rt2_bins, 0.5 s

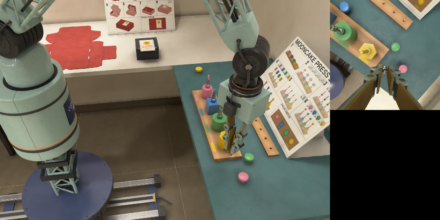R 722 -369 912, 2 -1 -100, 50 -87 1, 14. Base. Camera 417 -946 1627, 10 73 -67, 99 -14 0

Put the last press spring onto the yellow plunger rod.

0 134 171 188 128 128 128 243 128 128 128
